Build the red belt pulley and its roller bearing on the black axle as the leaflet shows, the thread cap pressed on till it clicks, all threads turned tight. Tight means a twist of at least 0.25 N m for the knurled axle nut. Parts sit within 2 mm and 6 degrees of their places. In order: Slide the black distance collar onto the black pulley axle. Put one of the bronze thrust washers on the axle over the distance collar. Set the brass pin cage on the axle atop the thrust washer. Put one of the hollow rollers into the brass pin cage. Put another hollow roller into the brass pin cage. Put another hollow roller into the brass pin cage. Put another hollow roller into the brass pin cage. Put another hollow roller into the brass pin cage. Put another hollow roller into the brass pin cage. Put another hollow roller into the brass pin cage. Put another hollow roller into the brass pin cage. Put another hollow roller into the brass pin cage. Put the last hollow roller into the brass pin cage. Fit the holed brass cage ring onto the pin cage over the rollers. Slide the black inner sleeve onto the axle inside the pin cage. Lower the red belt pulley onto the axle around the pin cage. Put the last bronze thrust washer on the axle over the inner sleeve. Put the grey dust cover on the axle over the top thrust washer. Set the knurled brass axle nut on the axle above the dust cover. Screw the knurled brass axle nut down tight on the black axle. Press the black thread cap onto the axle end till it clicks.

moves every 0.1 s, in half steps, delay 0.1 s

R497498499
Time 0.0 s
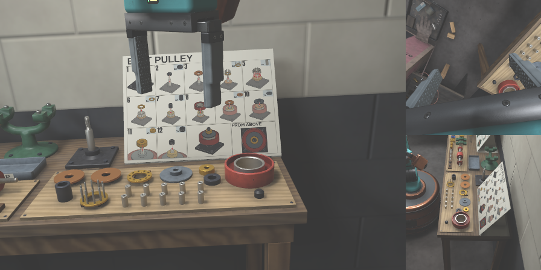C521 R495530361500600500425500566110

R499508512500506500500
R501522533500516500500
R503540559500530500500
R506554580500540500500
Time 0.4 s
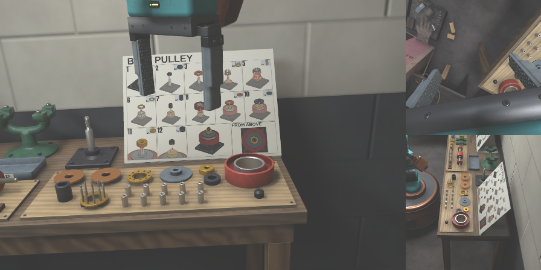C521 R495532363500600500428500569110

R507562590500546500500
R508566597502548499500
R506566597502548499500
R507566599501548497500
